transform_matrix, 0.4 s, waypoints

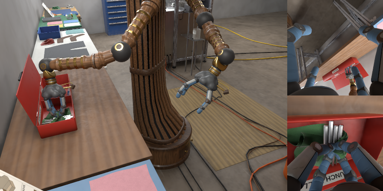R -271 -854 899, 24 -21 -95, 1 -97 22, 2, tips 0 -10 179, 11 -1 179, -3 11 178, -9 -1 178. L 406 -547 990, -44 -39 -81, 70 -72 -2, 160, tips 0 89 179, 90 0 179, 0 -90 179, -90 0 179. Base. Camera 643 -1505 1599, -41 76 -51, 89 46 -3
right matrix: 0.972 0.015 0.236 -0.271 0.067 -0.975 -0.213 -0.854 0.227 0.222 -0.948 0.899; gripper: 0.002; thumb: 0.000 -0.010 0.179; index: 0.011 -0.001 0.179; middle: -0.003 0.011 0.178; ring: -0.009 -0.001 0.178
left matrix: 0.571 0.695 -0.436 0.406 0.573 -0.719 -0.395 -0.547 -0.588 -0.024 -0.809 0.990; gripper: 0.160; thumb: 0.000 0.089 0.179; index: 0.090 0.000 0.179; middle: 0.000 -0.090 0.179; ring: -0.090 0.000 0.179
base: 0.000 0.000 0.000

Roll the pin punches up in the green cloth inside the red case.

right matrix: 0.989 0.033 0.142 -0.273 0.051 -0.991 -0.126 -0.852 0.136 0.132 -0.982 0.896; gripper: 0.000; thumb: 0.000 0.012 0.163; index: -0.021 0.000 0.156; middle: 0.000 -0.020 0.156; ring: 0.022 0.000 0.155
left matrix: 0.572 0.695 -0.436 0.406 0.572 -0.719 -0.395 -0.547 -0.588 -0.023 -0.808 0.990; gripper: 0.159; thumb: 0.000 0.090 0.179; index: 0.090 0.000 0.178; middle: 0.000 -0.089 0.178; ring: -0.090 0.000 0.178
